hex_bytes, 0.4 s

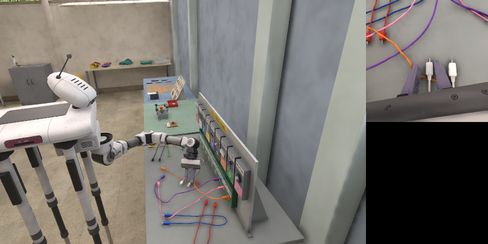R 0 845 1018, -14 71 -69, -98 0 20, 27. Base. Camera 879, -2 42 91, 100 4 0

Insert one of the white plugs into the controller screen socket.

75E8058917F47ED810C17800800800
